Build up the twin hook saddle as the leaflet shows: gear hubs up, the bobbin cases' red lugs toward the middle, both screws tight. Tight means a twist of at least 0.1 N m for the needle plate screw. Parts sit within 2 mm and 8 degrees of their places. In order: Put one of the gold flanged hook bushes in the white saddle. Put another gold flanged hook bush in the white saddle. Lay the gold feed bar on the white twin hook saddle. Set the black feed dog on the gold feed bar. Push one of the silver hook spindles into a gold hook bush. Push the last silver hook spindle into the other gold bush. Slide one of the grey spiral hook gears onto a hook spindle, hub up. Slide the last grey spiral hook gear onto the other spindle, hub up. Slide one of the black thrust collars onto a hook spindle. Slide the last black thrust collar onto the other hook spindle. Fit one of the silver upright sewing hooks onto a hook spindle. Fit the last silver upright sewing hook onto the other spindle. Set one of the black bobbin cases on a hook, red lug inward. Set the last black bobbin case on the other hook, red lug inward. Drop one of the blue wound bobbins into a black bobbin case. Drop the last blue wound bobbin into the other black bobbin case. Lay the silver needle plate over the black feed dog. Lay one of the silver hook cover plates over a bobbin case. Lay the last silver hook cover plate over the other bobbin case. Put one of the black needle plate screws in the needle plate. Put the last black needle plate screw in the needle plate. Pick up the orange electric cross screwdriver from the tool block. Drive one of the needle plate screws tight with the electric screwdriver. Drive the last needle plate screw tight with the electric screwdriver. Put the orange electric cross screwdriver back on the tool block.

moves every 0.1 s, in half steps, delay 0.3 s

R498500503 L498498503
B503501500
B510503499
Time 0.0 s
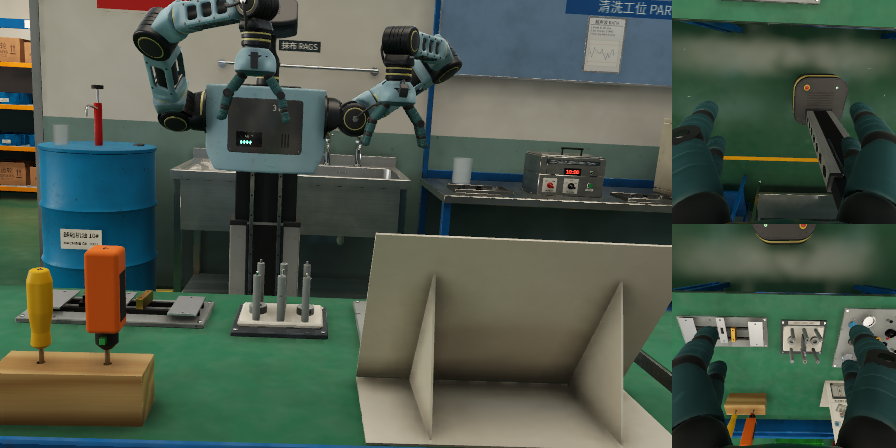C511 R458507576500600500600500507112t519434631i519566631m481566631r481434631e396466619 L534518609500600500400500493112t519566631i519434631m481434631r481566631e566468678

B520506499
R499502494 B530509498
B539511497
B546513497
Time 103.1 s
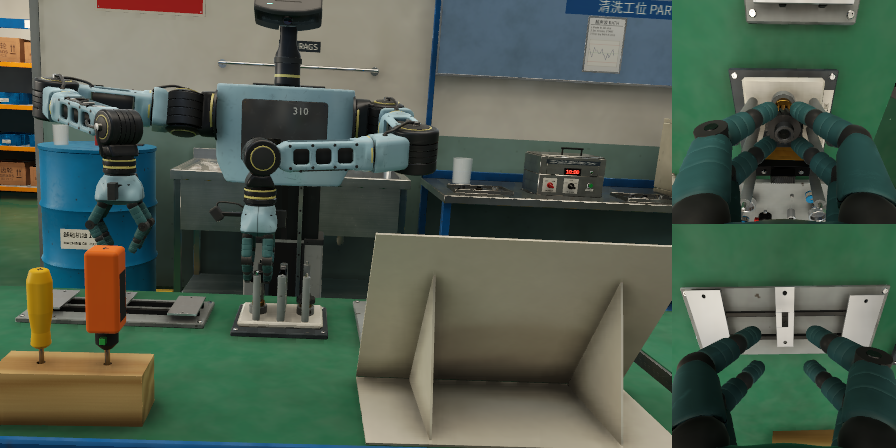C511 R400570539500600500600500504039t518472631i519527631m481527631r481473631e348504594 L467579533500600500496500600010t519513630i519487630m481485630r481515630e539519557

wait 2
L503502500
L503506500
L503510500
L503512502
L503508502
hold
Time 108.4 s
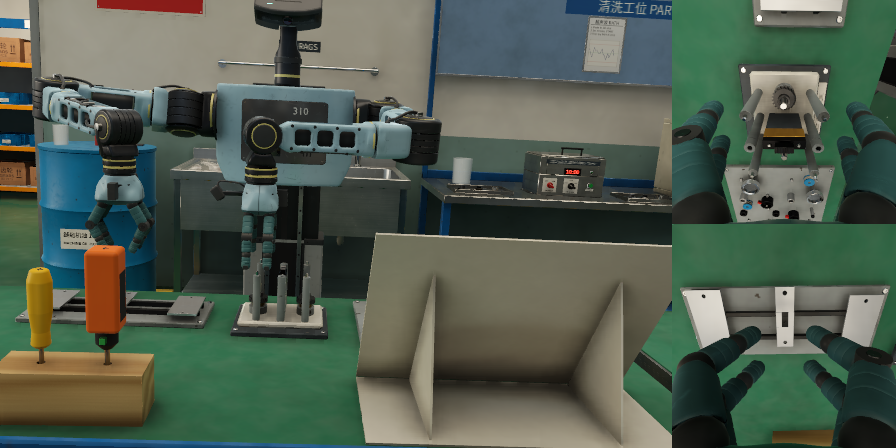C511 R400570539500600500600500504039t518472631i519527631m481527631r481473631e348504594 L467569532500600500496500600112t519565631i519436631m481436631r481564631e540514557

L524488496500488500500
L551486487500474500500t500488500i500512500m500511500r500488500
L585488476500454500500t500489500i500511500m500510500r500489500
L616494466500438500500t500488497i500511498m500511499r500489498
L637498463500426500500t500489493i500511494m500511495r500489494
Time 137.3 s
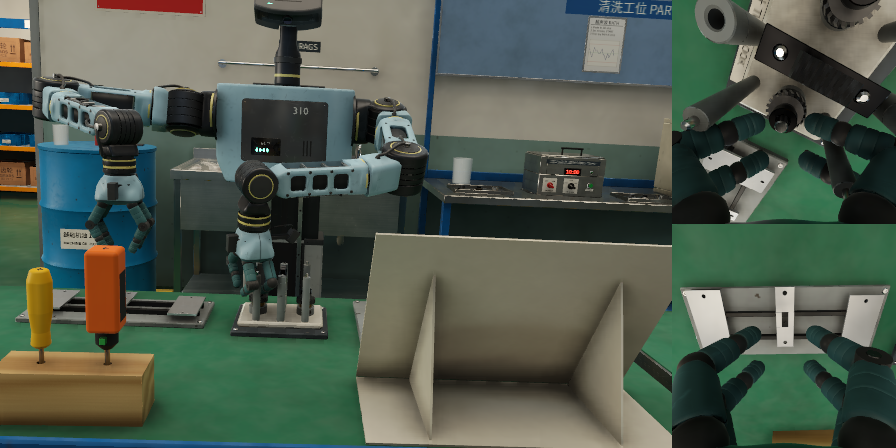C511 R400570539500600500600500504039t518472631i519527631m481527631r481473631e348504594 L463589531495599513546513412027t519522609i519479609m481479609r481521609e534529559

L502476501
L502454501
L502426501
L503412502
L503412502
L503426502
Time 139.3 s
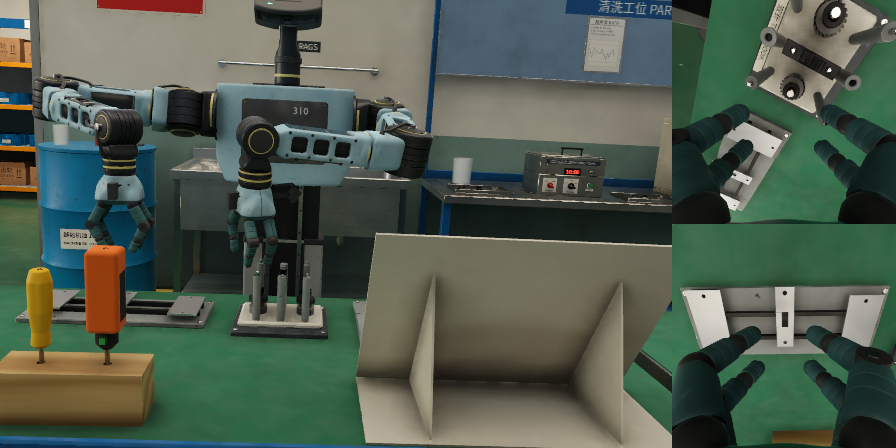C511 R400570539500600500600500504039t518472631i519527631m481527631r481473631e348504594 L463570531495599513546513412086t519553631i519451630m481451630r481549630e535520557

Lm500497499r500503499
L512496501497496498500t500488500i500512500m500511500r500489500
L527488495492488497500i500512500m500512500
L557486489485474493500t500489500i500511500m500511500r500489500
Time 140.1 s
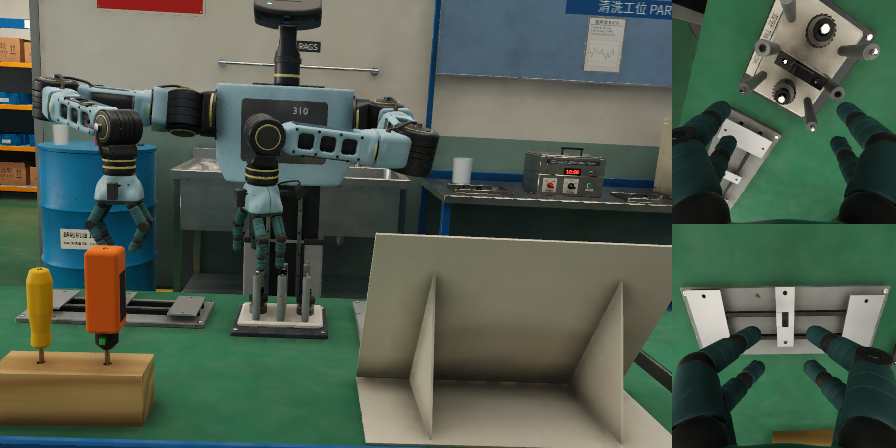C511 R400570539500600500600500504039t518472631i519527631m481527631r481473631e348504594 L469568529497600507554508416092t519554632i519446631m481446632r481554632e539519557

L659502463500428497500t500488500i500513500m500512500r500488500
L654520466501430498500t500488500i500512500m500511500r500489500
L643550467501434498500t500495500i500511500m500512500r500489500
L629578472501440498500t500495500i500505500m500505500r500495500
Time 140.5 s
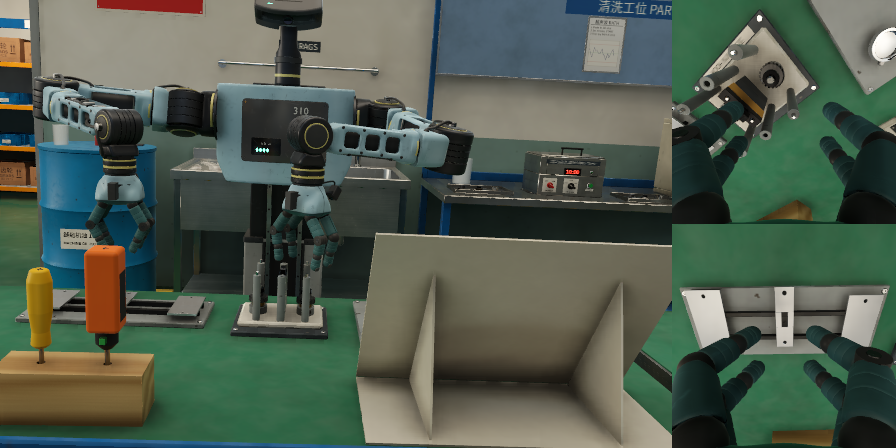C511 R400570539500600500600500504039t518472631i519527631m481527631r481473631e348504594 L492568524499600500581500441065t519540631i519458631m481458631r481542631e556518562

L617592475501446498500i500504500m500505500r500495500
L600588480498456499500t500496499i500504499m500504499r500496499
L581574485498464499500t500495499i500507499m500507499r500493499
L556550491498476499500t500498500i500503500m500503500r500497500
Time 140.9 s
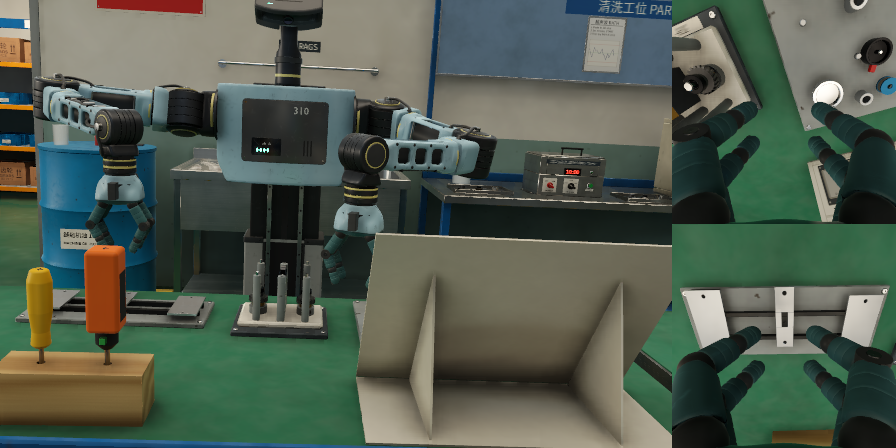C511 R400570539500600500600500504039t518472631i519527631m481527631r481473631e348504594 L515576518499600500597501475046t519531631i519469631m481468631r481532631e570520570

L531528496t500501500i500499500m500500501r500500501
Lt500502501r500502501
Lm500498500r500501500
hold
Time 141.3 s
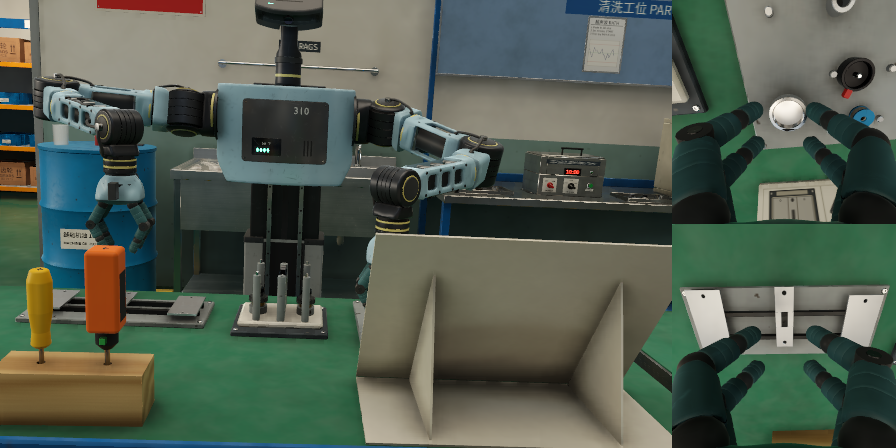C511 R400570539500600500600500504039t518472631i519527631m481527631r481473631e348504594 L528588515500600500600500494037t519527631i519474631m481473631r481527631e575525575

hold
hold
hold
L499498502
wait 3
L499516502
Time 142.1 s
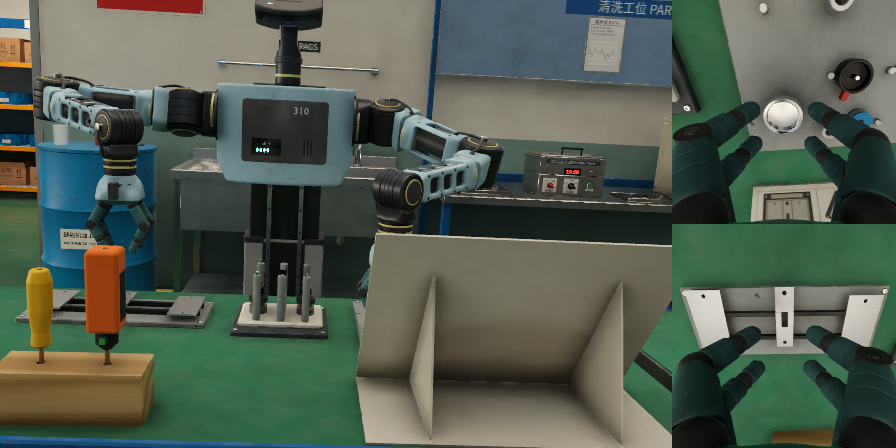C511 R400570539500600500600500504039t518472631i519527631m481527631r481473631e348504594 L528589515500600500600500495041t519529631i519471631m481471631r481528631e575525575

L499532502
L500540503
L500536503
L500522503
hold
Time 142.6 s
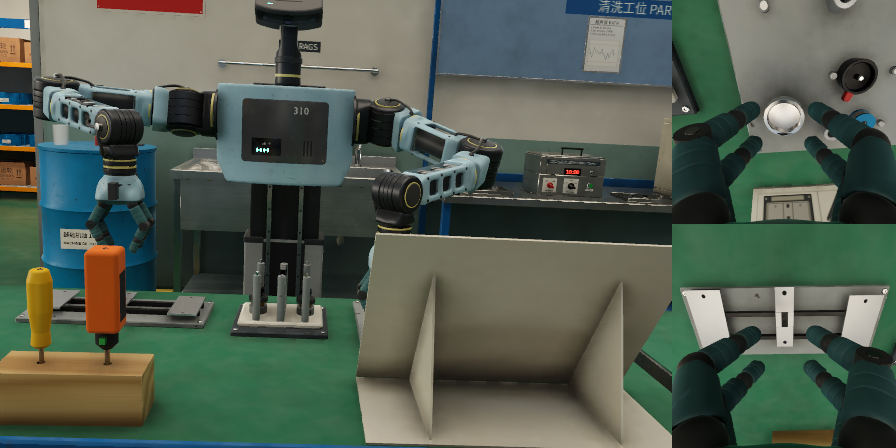C511 R400570539500600500600500504039t518472631i519527631m481527631r481473631e348504594 L528591515500600500600500495041t519529631i519471631m481471631r481528631e574526575

hold
hold
hold
Lt500495500i500504501m500505500r500495500
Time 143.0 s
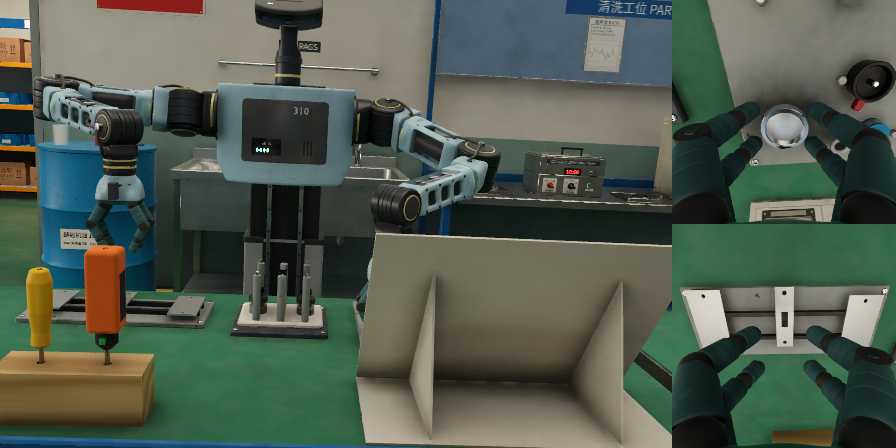C511 R400570539500600500600500504039t518472631i519527631m481527631r481473631e348504594 L528596515500600500600500495041t519529631i519471631m481471631r481528631e574528575

hold
Lt500494500i500504500m500505500r500495500
Lt500494500i500505500m500505500r500495500
Lt500494500i500506500m500505500r500495500
Lt500494500m500505500r500495500
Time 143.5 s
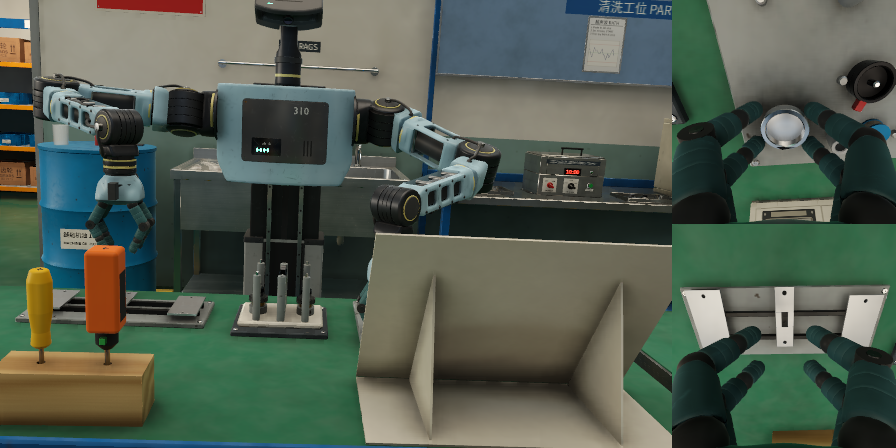C511 R400570539500600500600500504039t518472631i519527631m481527631r481473631e348504594 L528596515500600500600500495034t519525631i519474631m481474631r481525631e574528575

Lt500498500i500501500m500501500r500499500
Lt500495498i500507498m500507498r500493498
Lt500492497i500513496m500513496r500488496
Lt500490496i500516494m500516494r500484494
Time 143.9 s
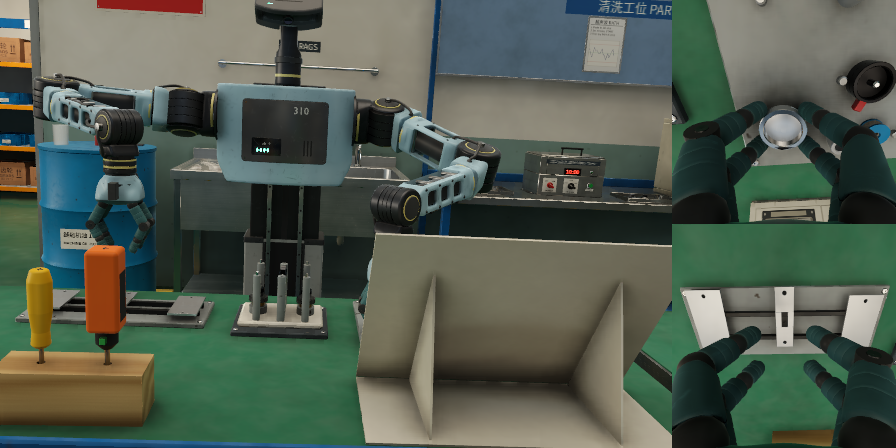C511 R400570539500600500600500504039t518472631i519527631m481527631r481473631e348504594 L528596515500600500600500495026t519520632i519477632m481477631r481521632e574528575

L502494501r500486495
L500486503
L500474503
L500462503500498500500m500514496
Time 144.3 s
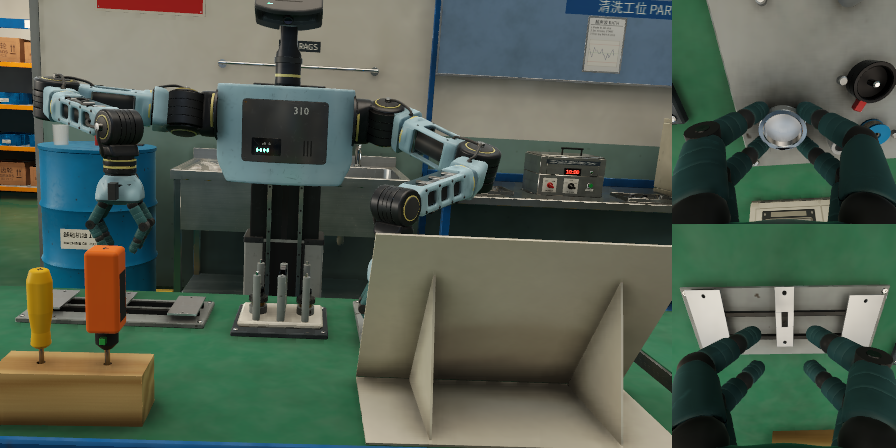C511 R400570539500600500600500504039t518472631i519527631m481527631r481473631e348504594 L528596515500600500600500495023t519518631i519479631m481479631r481520631e574528575

L502462501t499494498i500509497m500509497r500491497
L502472501m500510497r500490497
Lt499493497i500511496m500511496r500489496
Lt500492497i500513496m500513496r500487496
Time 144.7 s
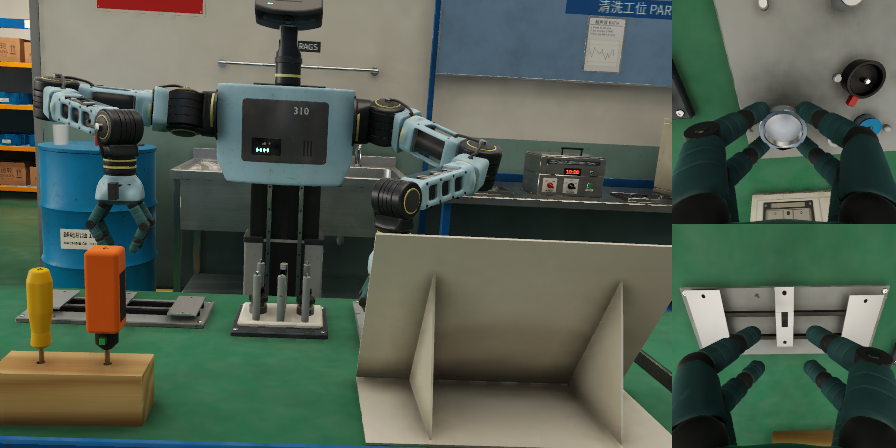C511 R400570539500600500600500504039t518472631i519527631m481527631r481473631e348504594 L528592515500600500600500495023t519518631i519479631m481479631r481520631e574527575

Lt500491497i500514495m500514495
Lr500487495
L498496503500502500500
L489482507500512500500
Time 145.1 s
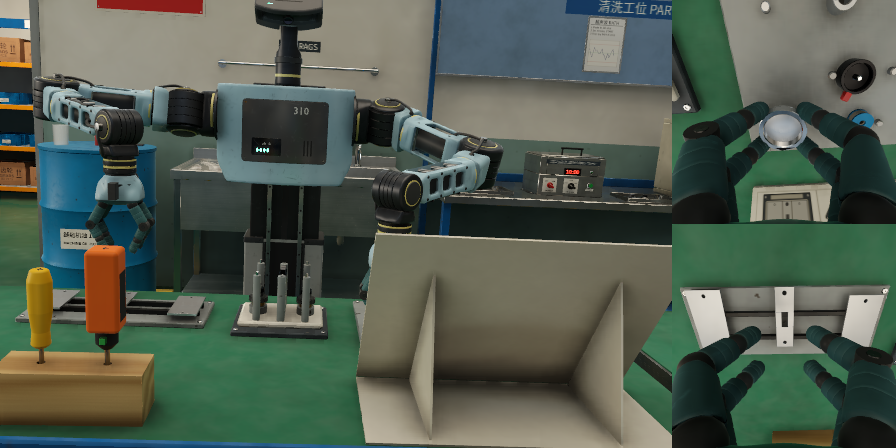C511 R400570539500600500600500504039t518472631i519527631m481527631r481473631e348504594 L528589515500600500600500496023t519518630i519479631m481479630r481519631e575525575

L477462513500526500500
L457442522500550500500e494474488
L438428533500572500500
L423422539500588500500
L418420542500594500500
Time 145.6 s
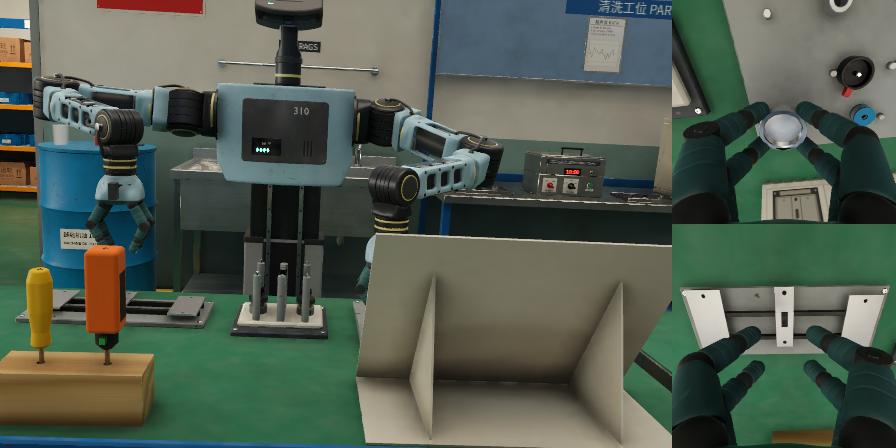C511 R400570539500600500600500504039t518472631i519527631m481527631r481473631e348504594 L526586516500600500599500487023t519518630i519479631m481479630r481519630e575525575

L415422543500598500500
L415428543502598501500
L417448544502598501500
L418470542502596501500
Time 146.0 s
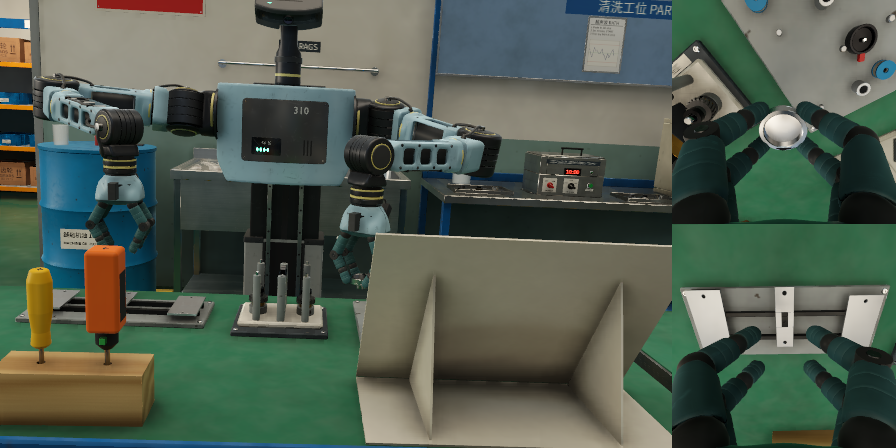C511 R400570539500600500600500504039t518472631i519527631m481527631r481473631e348504594 L513573522500600499582500443023t519518630i519479631m481479630r481519630e573520572

L418488542500596500500
L422502541500592500500
L442526531500568500500
L467550520500540500500
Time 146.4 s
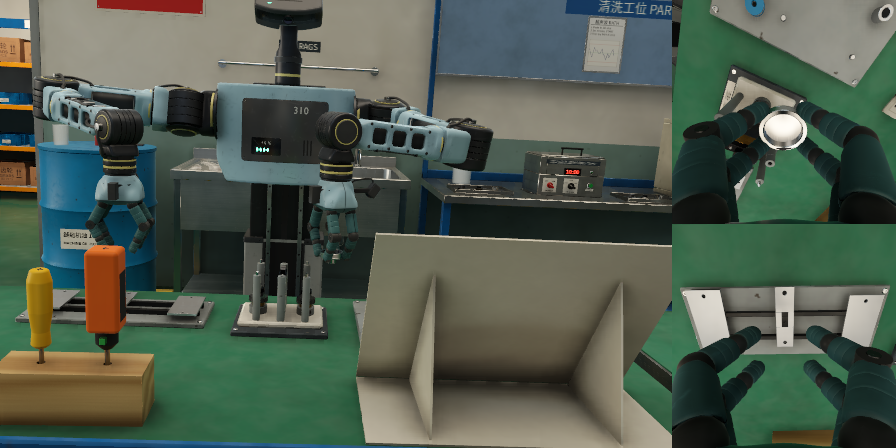C511 R400570539500600500600500504039t518472631i519527631m481527631r481473631e348504594 L500565528500600500539500408023t519518630i519479631m481480630r481519630e567517567

L488564509
L498562506
L502544504
hold
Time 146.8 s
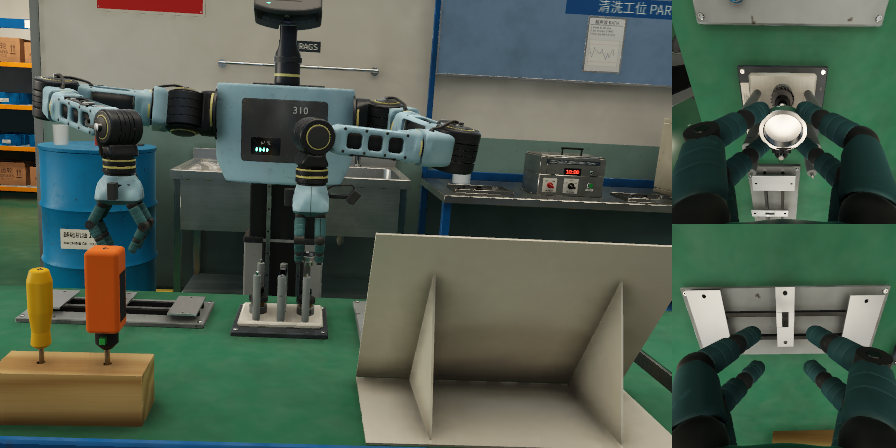C511 R400570539500600500600500504039t518472631i519527631m481527631r481473631e348504594 L490570533501600500503500400023t519518630i519479631m481480630r481519630e560518564

hold
hold
hold
L502502501
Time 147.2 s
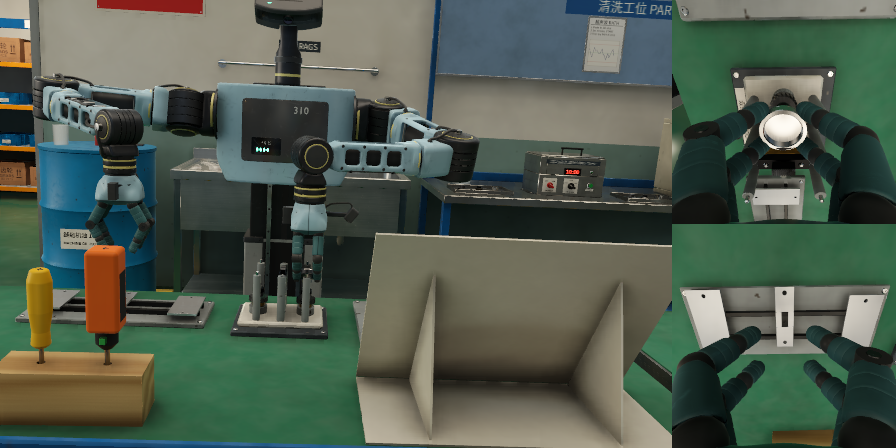C511 R400570539500600500600500504039t518472631i519527631m481527631r481473631e348504594 L490577533500600500502500400023t519518630i519479631m481480630r481519630e560522564

L503506500
L502510501500498500500
L503512502t499492498i501514496m501514496r501487496
L503512502i501514496m501514496r501487496
L503512502i501514496m501514496r501487496
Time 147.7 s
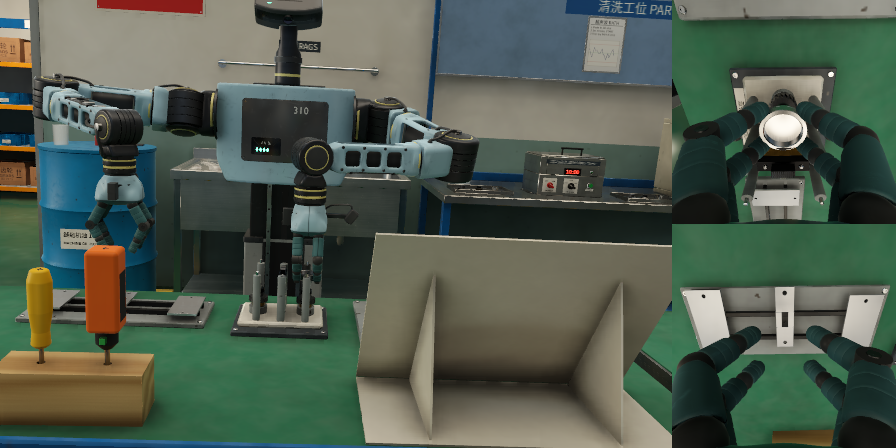C511 R400570539500600500600500504039t518472631i519527631m481527631r481473631e348504594 L490578533500600500502500400023t519518630i519479631m481480630r481519630e560522564

Li501514495m501514495r501487495
Li501514495m501513495r501486495
Li501514495m501513495r501486495
Li501513495m501513495r501486495
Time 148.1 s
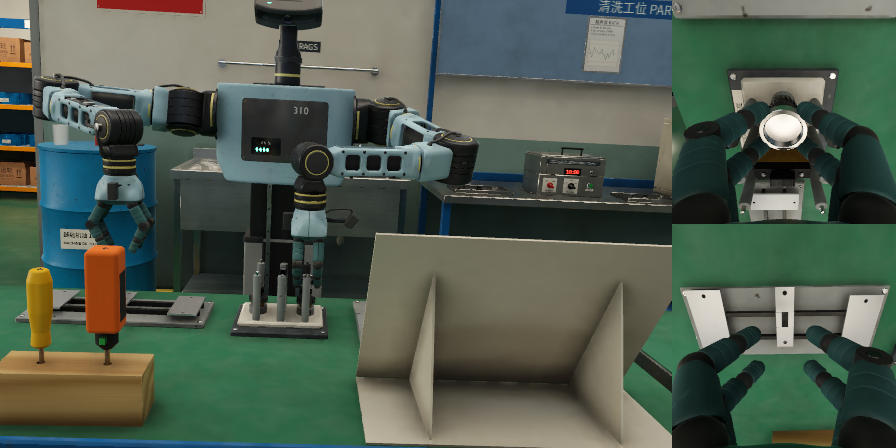C511 R400570539500600500600500504039t518472631i519527631m481527631r481473631e348504594 L490580533500600500503500400023t519519631i519480631m481480631r481520631e560523564

Li501513495m501513495r501486495
Li501513495m501513495r501486495
Li501513496m501513496r501486495
Li502513496m501513496r502486495
Li502513496m502513496r502486495
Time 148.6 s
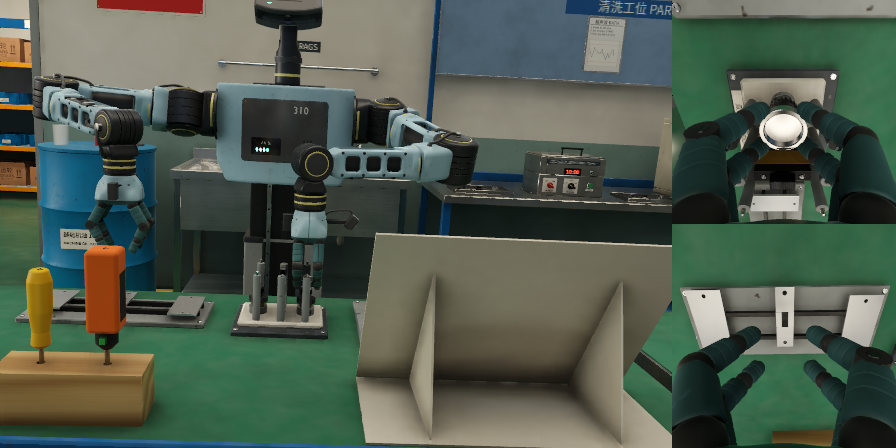C511 R400570539500600500600500504039t518472631i519527631m481527631r481473631e348504594 L490581533500600500503500400023t519519631i519480631m481480630r481520631e560523564

L503500502i502513495m502513495r502487495
Li502514495m502513495r502487495
Li502514495m502513495r502487495
Li502513496m502513496r502486496
Li502513495m502513496r502486495
Li502513495m502513496r502486495
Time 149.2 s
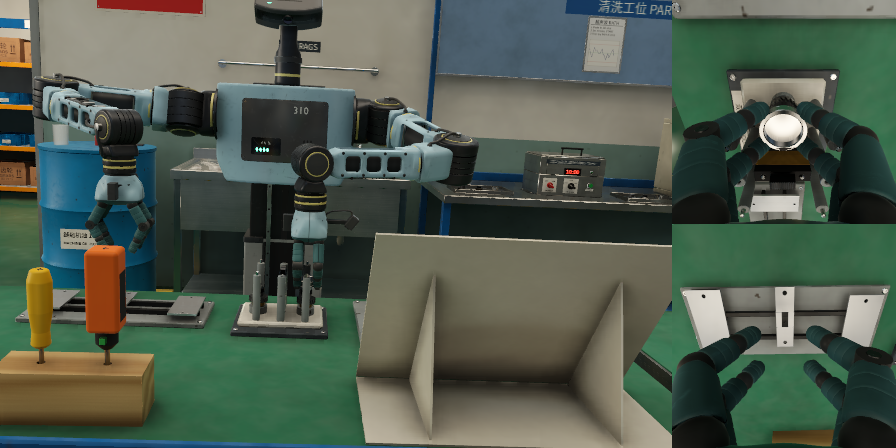C511 R400570539500600500600500504039t518472631i519527631m481527631r481473631e348504594 L490581533500600500503500400023t519519631i519480630m481480630r481520630e560523565

Li502513496m502513496r502486495
L499498502i502513496m502513496r502486495
Li502513496m502513496r502486495
Li502513496m502513496r502486495
Li502514496m502513496r502486495
Li502514496m502513496r502487495
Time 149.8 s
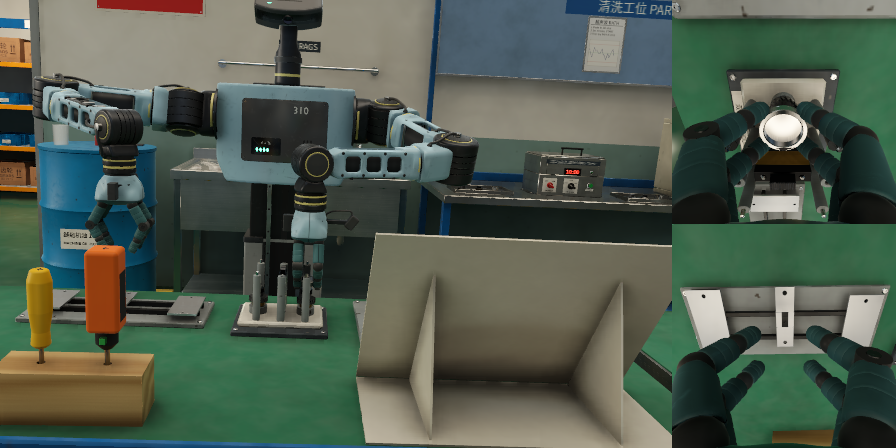C511 R400570539500600500600500504039t518472631i519527631m481527631r481473631e348504594 L490581533500600500503500400023t519519631i519479630m481480630r481519630e560523565

Li502514495m502513496r502487495
Li502514495m502513496r502487495
Lt499493498i501510497m501510497r501490497
Lt500498499i500503499m500503499r500497499
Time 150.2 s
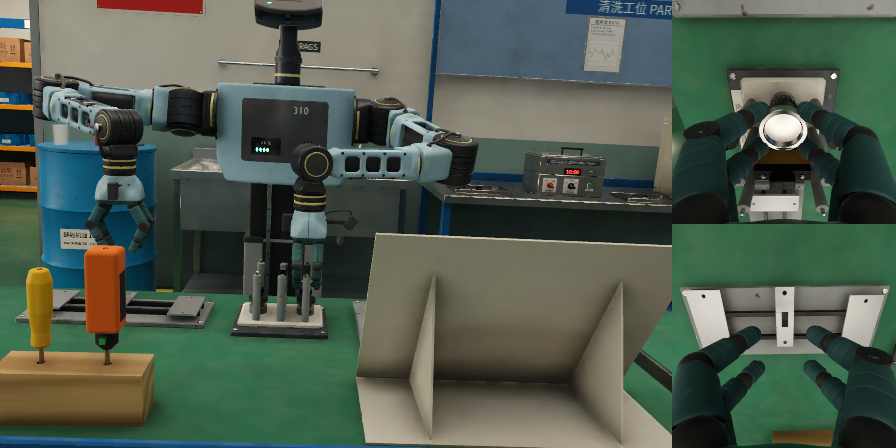C511 R400570539500600500600500504039t519472631i519527631m481527631r481473631e348504594 L490581533500600500503500400023t519519631i519479631m481479630r481520630e560523564

Lt500501500i500499500m500499500r500501500
Lt500503500i500497500m500497500r500503500
Lt500505500i500495500m500495500r500505500
Li500496500
hold
Lt500503500i500499500m500500501
hold
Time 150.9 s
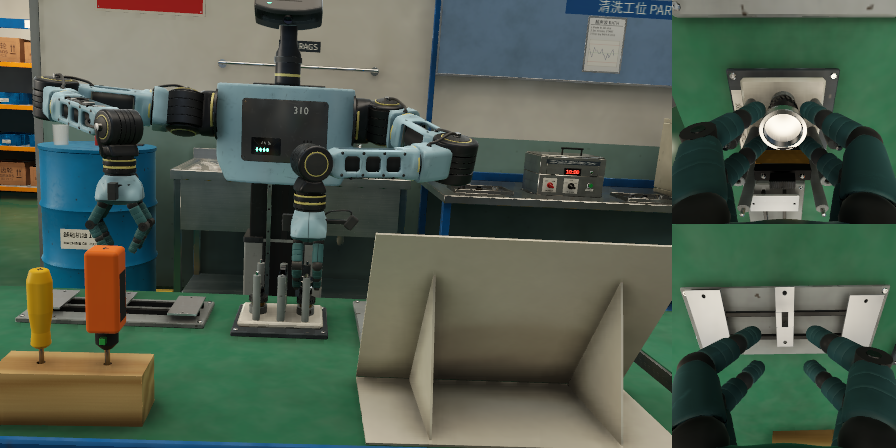C511 R400570539500600500600500504039t518472631i519527631m481527631r481473631e348504594 L490581533500600500503500400031t519523631i519475631m481475631r481523631e560523564

Lm500500501r500501500
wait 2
L502478504t500503500i500498500m500497499r500503500
L505454504
L512430507i500498500
L527424514m500499500
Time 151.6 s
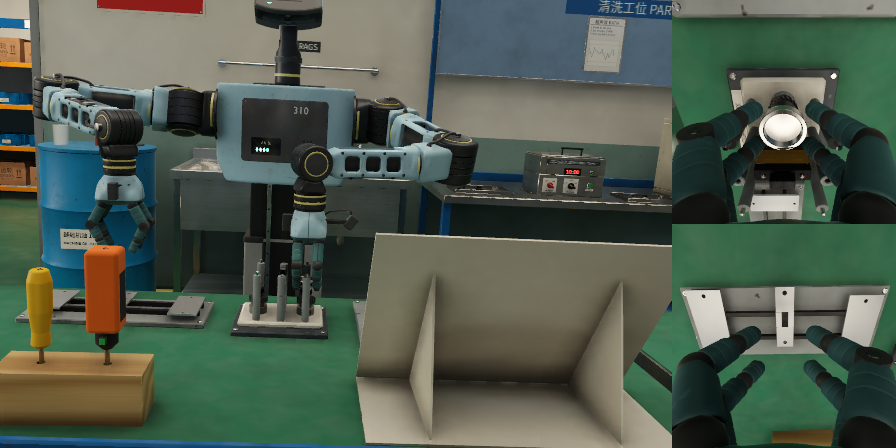C511 R400570539500600500600500504039t518472631i519527631m481527631r481473631e348504594 L490581533500600500503500400037t519526631i519474631m481474632r481526631e560523564

L562444531
L597472548500498500500
L621510560
L628540563502496501500e605502596
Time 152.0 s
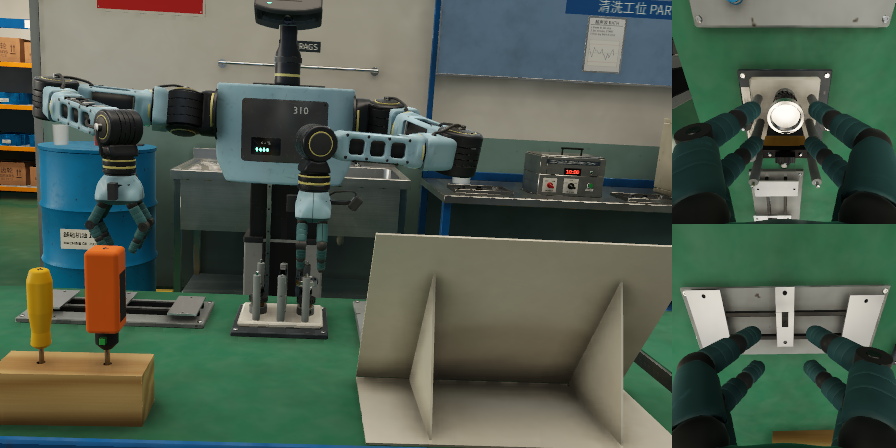C511 R400570539500600500600500504039t518472631i519527631m481527631r481473631e348504594 L492570534500600500503500400041t519529631i519472631m481471631r481528631e562520565

L626562564e598504605
L621574563503496500500e586504611
L614576559e573498608
L606572556e558496604
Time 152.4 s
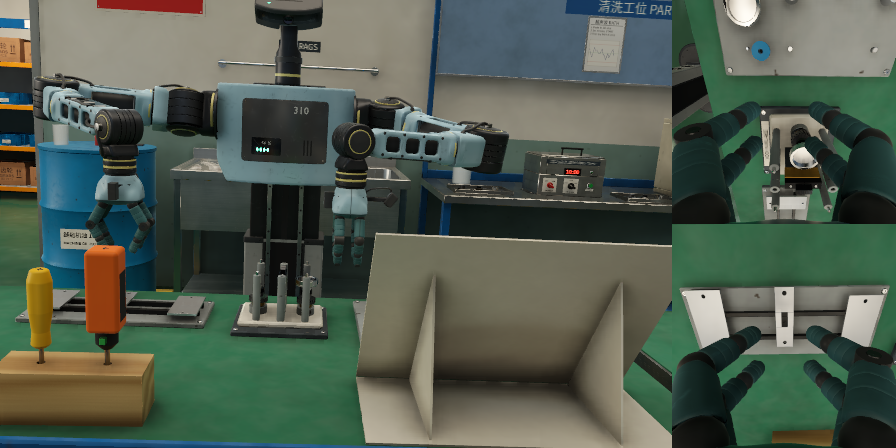C511 R400570539500600500600500504039t518472631i519527631m481527631r481473631e348504594 L514573544499600499505499400041t519529631i519472631m481471631r481529631e581518580

L587558545501498498500
L567544535
L541526522
hold
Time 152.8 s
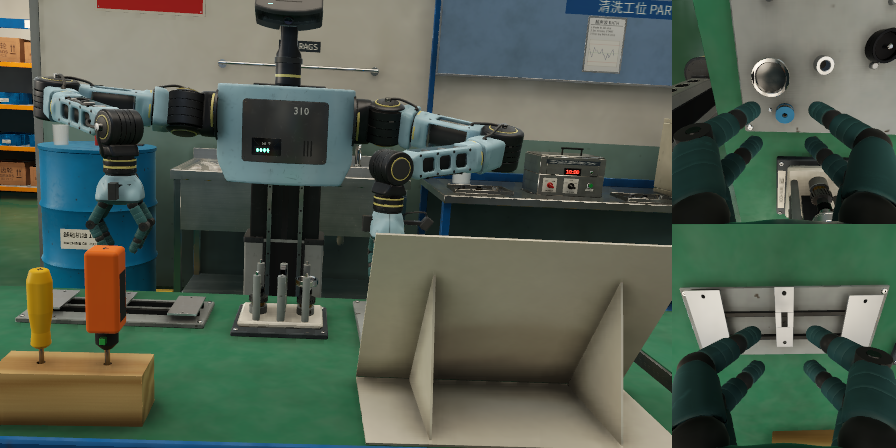C511 R400570539500600500600500504039t518472631i519527631m481527631r481473631e348504594 L529584552499600500506500400041t519529631i519472631m481471631r481529631e590518594

hold
hold
hold
hold
